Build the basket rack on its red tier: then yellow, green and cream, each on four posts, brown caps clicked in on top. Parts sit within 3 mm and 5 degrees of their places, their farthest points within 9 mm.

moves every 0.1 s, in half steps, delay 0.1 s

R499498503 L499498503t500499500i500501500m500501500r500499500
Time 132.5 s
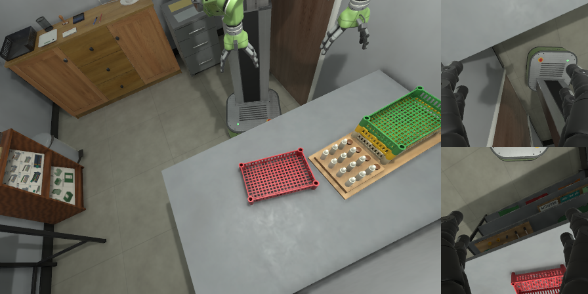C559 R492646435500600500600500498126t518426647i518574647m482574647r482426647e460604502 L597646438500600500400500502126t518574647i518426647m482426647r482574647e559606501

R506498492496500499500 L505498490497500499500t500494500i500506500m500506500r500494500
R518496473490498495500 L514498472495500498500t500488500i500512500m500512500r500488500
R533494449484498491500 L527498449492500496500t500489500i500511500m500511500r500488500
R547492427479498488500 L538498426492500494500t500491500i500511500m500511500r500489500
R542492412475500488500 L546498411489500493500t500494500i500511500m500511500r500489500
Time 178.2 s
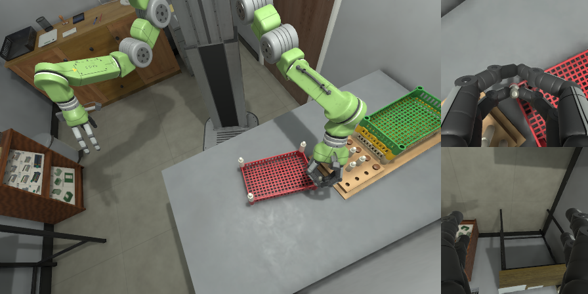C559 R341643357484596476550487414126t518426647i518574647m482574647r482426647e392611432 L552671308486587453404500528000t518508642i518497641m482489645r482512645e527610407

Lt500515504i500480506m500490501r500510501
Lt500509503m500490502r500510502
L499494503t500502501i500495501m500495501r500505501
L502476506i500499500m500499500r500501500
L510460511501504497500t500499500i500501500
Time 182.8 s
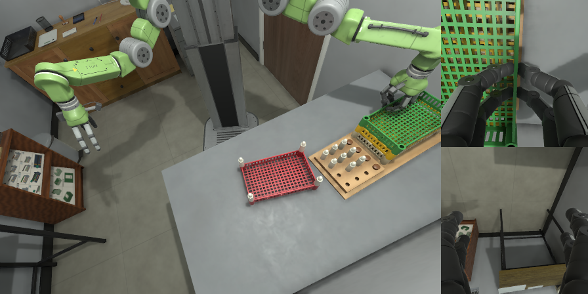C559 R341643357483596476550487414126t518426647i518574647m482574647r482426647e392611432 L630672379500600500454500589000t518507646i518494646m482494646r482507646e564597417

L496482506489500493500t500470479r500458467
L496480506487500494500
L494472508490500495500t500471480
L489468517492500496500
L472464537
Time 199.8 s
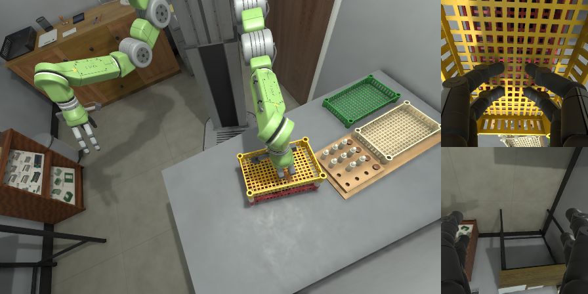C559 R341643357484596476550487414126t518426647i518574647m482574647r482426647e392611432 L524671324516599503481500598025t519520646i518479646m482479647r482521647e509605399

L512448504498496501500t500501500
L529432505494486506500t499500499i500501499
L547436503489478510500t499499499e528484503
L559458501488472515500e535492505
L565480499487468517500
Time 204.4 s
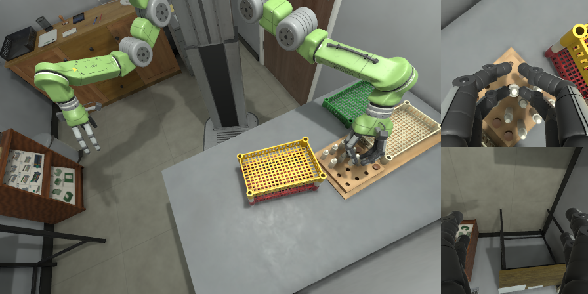C559 R341643357483596476550487414126t518426647i518574647m482574647r482426647e393610432 L581660323485587452405500531007t518512647i518488647m482487647r482513648e541602411

L417424511501520502500m500503499
L407436513501522502500r500497499
L402442510501522502500
L398448511501524502500m500503498r500496498
L396454512501524502500m500504498
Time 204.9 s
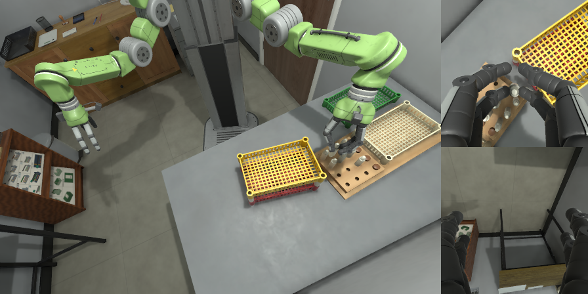C559 R341643357483596476550487414126t518426647i518574647m482574647r482426647e393610432 L559643325477587456411500546007t518512647i518488647m482487647r482513647e531600416

L395460515501526502500r500496498
L393466513501526502500
L391472514501526502500
Re499498498 L389480515501526502500r500495499e467502509
L389486515501526502500m500505498r500495498
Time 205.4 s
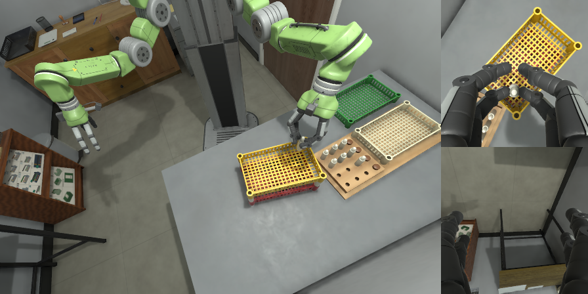C559 R341643357483596476550487414126t518426647i518574647m482574647r482426647e393610432 L532634328469587461423501564007t518512647i518488647m482487647r482513647e521599420

L389494515501528502500
L389500515501528502500
L389510515501526502500
L393516513501524502500r500495498
L399520513501524502500m500505498
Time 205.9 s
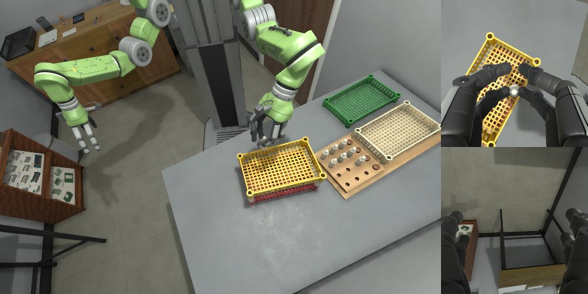C559 R341643357483596476550487414126t518426647i518574647m482574647r482426647e393610432 L503634332461587470439500579007t518512647i518488647m482487647r482513647e513600423

L413526513501522502500r500494498
L434530510500516500500m500506498
L458530508498510501500
L479526505
hold
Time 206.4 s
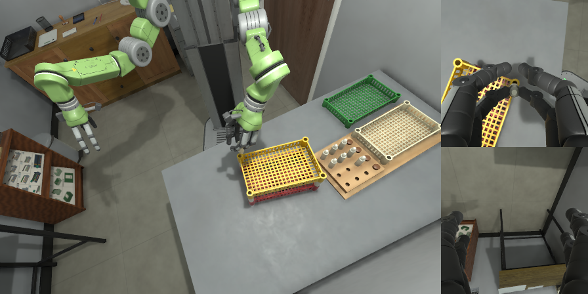C559 R341643357484596476550487414126t518426647i518574647m482574647r482426647e393610432 L486640334457587476451500587007t518512647i518488647m482488647r482513647e508602424

L499504503
hold
Lr500493498
hold
L503500501500502500500m500507498
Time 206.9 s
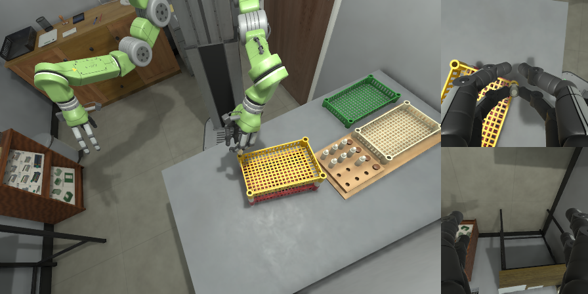C559 R341643357484596476550487414126t518426647i518574647m482574647r482426647e393610432 L484642334456587476451500587007t518512647i518488647m482487647r482512647e507603425

L500510500
L495520498
L495524498
L498524501
L501524502
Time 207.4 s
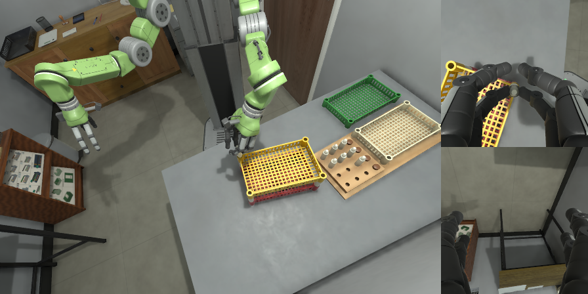C559 R341643357484596476550487414126t518426647i518574647m482574647r482426647e393610432 L484646333456587476452500588007t518512647i518488647m482488647r482512647e507604424

L499528504r500493498
L501532504503500501500r500493498
L501532504
L503526503m500508498
L501522504m500507498
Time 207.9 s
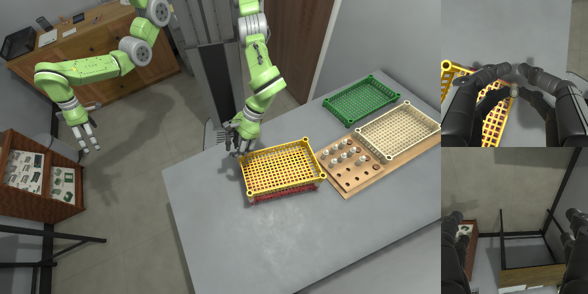C559 R341643358484596476550487414126t518426647i518574647m482574647r482426647e392610432 L484650333456586476452500588007t518512647i518488647m482488646r482512646e507606424

L501514504m500507498
L501506502
L501506502
L501506504500500500500r500492498
hold
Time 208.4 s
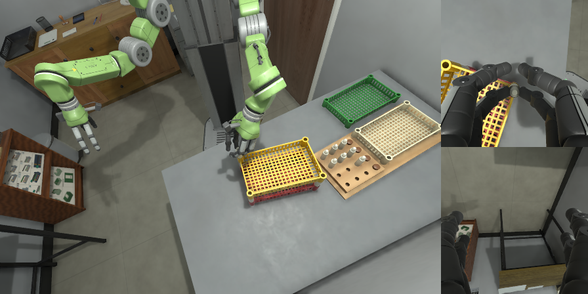C559 R341643357484596476550487414126t518426647i518574647m482574647r482426647e392610432 L484649333456587477452499588007t518512647i518488647m482488647r482513646e507606424

hold
L501504504t500503500i500497500m500505498r500494498
L501502504t500508500i500492500m500498498r500501499
Lt500509500i500491500m500496498r500504499
Lm500495499r500506499
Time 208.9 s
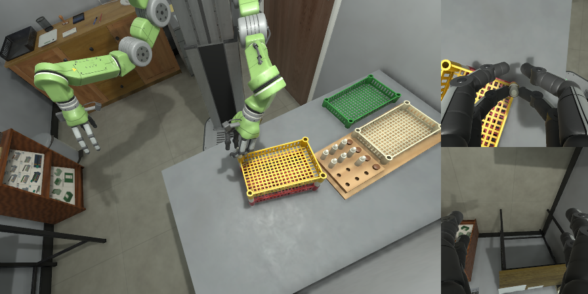C559 R341643357484596476550487414126t518426647i518574647m482574647r482426647e392610432 L484650333456587476452500588017t518517647i518484647m482486646r482513646e507606424

Lm500495500r500506500
L503494501m500495501r500505501
L505478502r500504501
L513462502500496500500m500498501
L544462500500488500500
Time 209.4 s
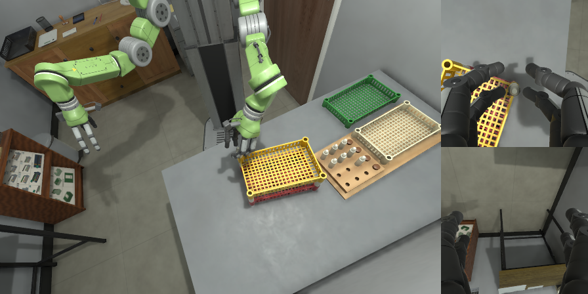C559 R341643357484596476550487414126t518426647i518574647m482574647r482426647e393610432 L484648333456587476452500588026t518521647i518479647m482480646r482520646e507605424

L580472498500478500500
L604486496500472500500
L614498495500470500500
L617508496500468500500
L615510497500468500500
